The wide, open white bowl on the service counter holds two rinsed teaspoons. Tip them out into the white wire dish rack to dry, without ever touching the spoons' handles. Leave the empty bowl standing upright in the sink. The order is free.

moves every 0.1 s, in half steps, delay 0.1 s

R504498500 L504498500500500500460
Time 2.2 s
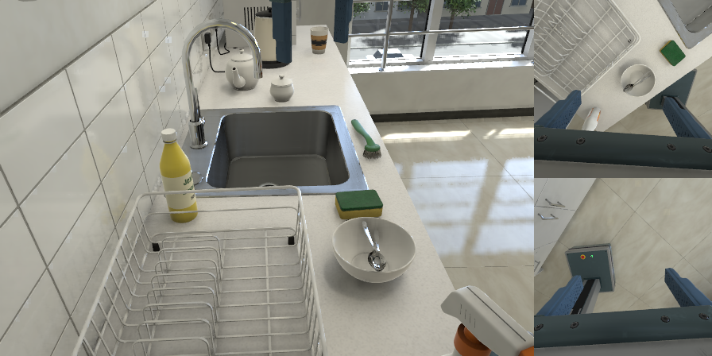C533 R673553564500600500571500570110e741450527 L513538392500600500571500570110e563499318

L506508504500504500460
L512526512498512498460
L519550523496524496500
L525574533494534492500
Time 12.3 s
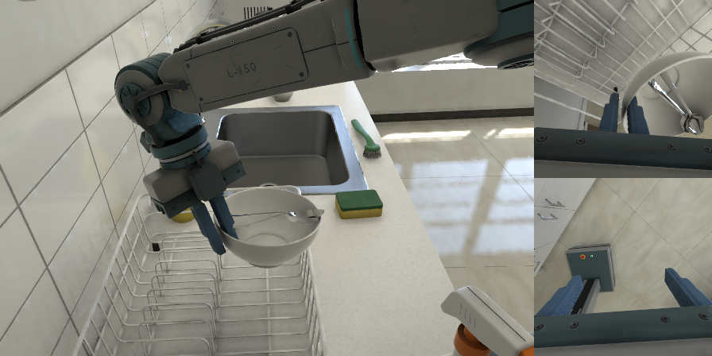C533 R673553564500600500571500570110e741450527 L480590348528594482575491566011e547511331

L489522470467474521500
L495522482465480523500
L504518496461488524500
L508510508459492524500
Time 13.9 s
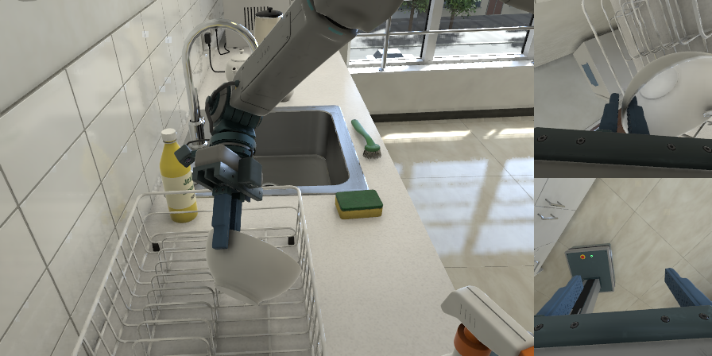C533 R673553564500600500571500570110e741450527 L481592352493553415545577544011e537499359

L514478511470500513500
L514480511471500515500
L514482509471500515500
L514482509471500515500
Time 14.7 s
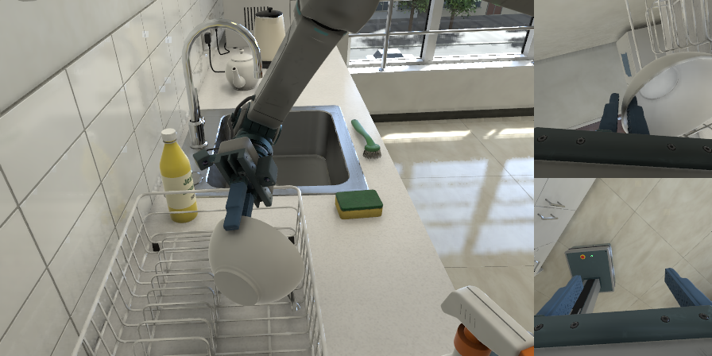C533 R673553564500600500571500570110e741450527 L484587355487520403531594515011e532502376

L501478466474500513500
L494476444478500511500
L492476436484500509500
L492478438
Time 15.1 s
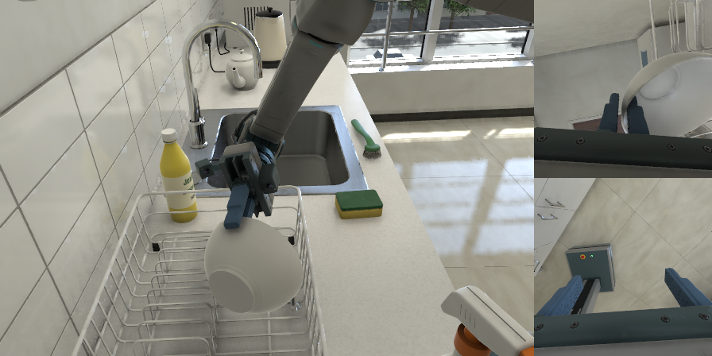C533 R673553564500600500571500570110e741450527 L484584350486505401525597502011e532506372

L496482458494500502500
hold
hold
hold
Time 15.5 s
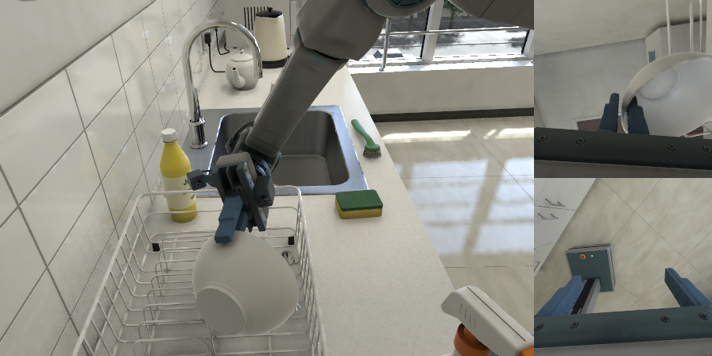C533 R673553563500600500571500570110e741450527 L482583342486502401523597499011e533507367

hold
hold
hold
L502484504506500500500
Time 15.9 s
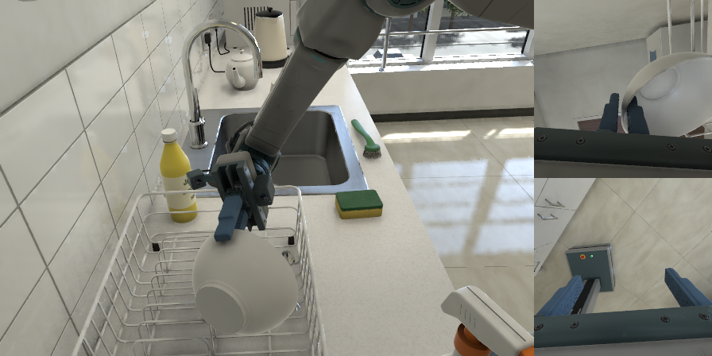C533 R673553564500600500571500570110e741450527 L482582343486502401523597498011e533507366

L502472510516502499500
L501456522528506499500
L503444528536508499500
L505436532542510500500
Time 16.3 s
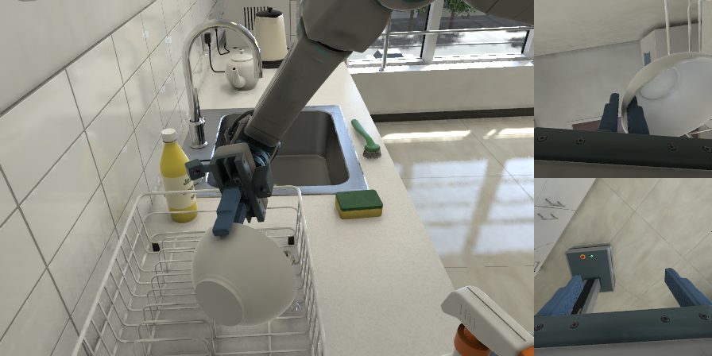C533 R673553564500600500571500570110e741450527 L482579345484512402524597508011e536501359

L505436532544510500500
L505438534546512500500
L505440536546512500500
L505442538546514500500
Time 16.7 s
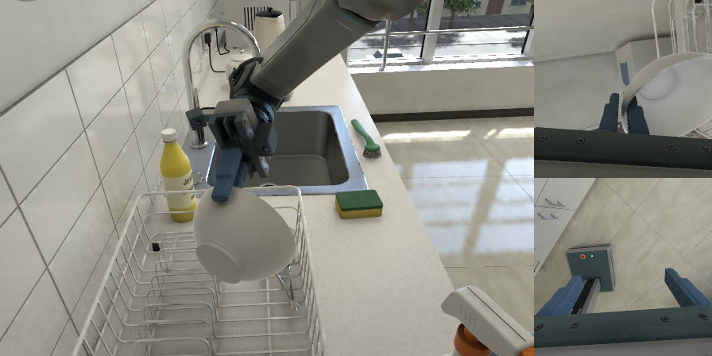C533 R673553564500600500571500570110e741450527 L482569351479538410526591532011e545497342

L506446540546514502500
L506448540546514504500
L504452540546514504500
L504454540546514504500
